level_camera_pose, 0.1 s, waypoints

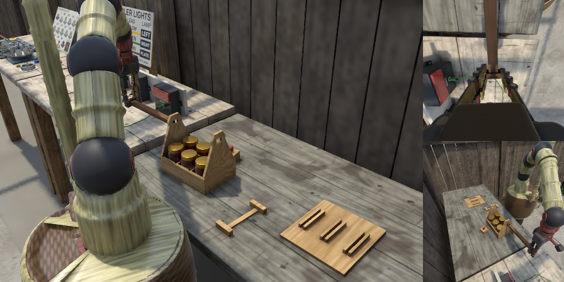R -346 583 1407, 0 100 4, -72 3 -69, 33. Camera 767, -2 49 87, 100 5 0
R413646602500600504428503431033

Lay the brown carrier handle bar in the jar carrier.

R421646594501600502428502431000
